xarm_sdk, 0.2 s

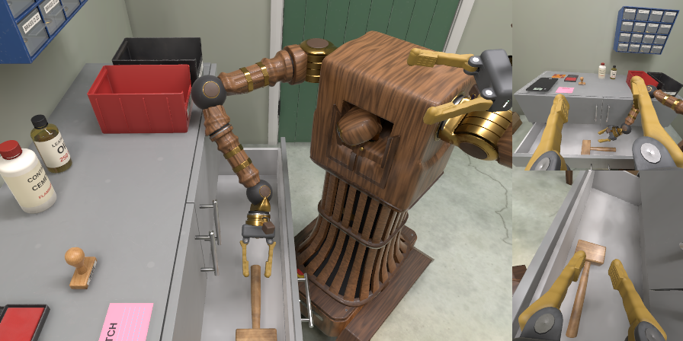R 473 -40 536, 58 53 -62, 71 -70 6, 40. L 332 179 1126, 70 -71 -7, -66 -68 31, 100. Camera 876 367 1429, -52 -52 -68, -71 71 0
right.set_servo_cartesian([472.6, -40.3, 536.3, 174.1, -51.2, 50.0])
right.set_gripper_position(336)
left.set_servo_cartesian([331.6, 179.4, 1126.4, 102.8, -71.3, 32.6])
left.set_gripper_position(850)

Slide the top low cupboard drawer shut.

right.set_servo_cartesian([473.8, -40.4, 535.4, 174.2, -51.2, 49.9])
right.set_gripper_position(0)
left.set_servo_cartesian([332.0, 179.6, 1125.2, 102.7, -71.3, 32.6])
